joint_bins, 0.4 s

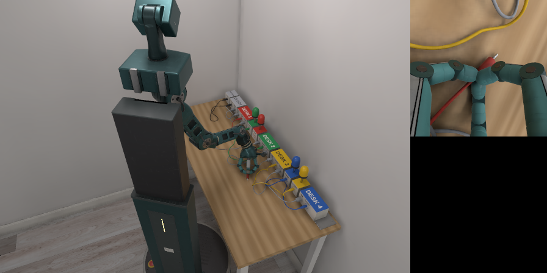R joints 36 17 57 -37 -63 -161, 286 -298 7, -59 -9 -80, -52 80 30, 1, tips 0 -10 136, 5 3 132, -9 5 136. Torso joints 758. Base. Camera -833 -400 1287, 71 21 -67, 25 -97 -4

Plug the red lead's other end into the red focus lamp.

128 127 131 129 126 127 5 128 127 132 129 128 133 126 130 134 128 128 128 128
